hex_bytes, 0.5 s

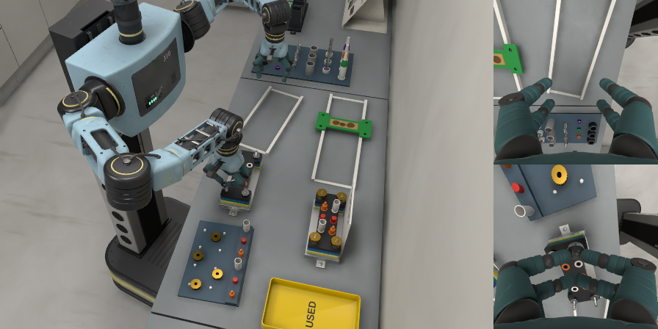R -46 1007 818, 0 100 -1, -88 1 47, 10, tips 19 -13 108, 19 13 108, -19 6 108, -19 -6 108. L 91 944 1228, 0 100 0, -97 0 22, 67, tips 19 41 131, 19 -41 131, -19 -41 131, -19 41 131. Base. Camera 1115, 0 75 66, 100 -1 0

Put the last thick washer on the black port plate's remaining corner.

781830931800800800FFF800800800800800800800800800800800800800800800800800800651800800800800800800800800800800800800800800800
